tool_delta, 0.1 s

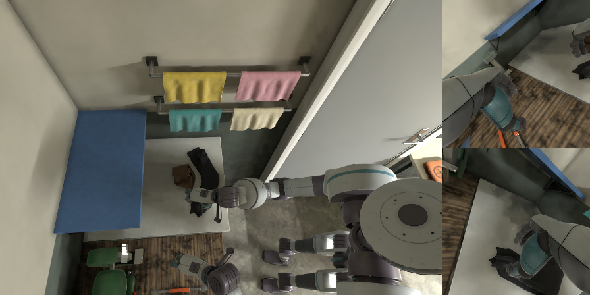R -9 1260 386, -6 100 3, -91 -6 41, 57, tips 21 19 153, 30 96 155, 6 97 155. L -27 1186 101, -6 100 2, 96 6 -29, 62, tips 21 -17 153, 30 -99 154, 6 -99 154. Base. Camera 2227, 7 87 48, 100 -8 0

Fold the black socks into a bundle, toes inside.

R500495508502501495501t500500500i500501500 L500500500500500500499t500500500i500500500m500500500 B500500500
